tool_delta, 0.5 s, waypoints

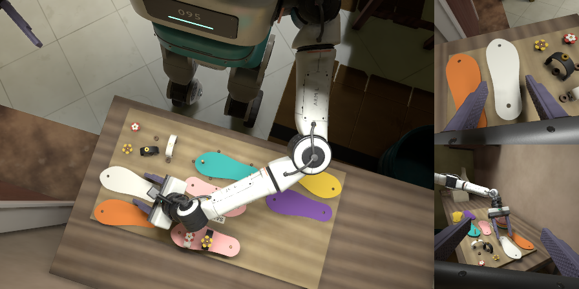R -469 735 313, 65 18 -74, -76 10 -64, 128. L -222 1008 35, -61 74 26, 38 -1 92, 70. Base. Camera 1072, -1 99 16, 100 1 0

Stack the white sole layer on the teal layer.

R500500500500500500500 L501497502501500500500 B500500500
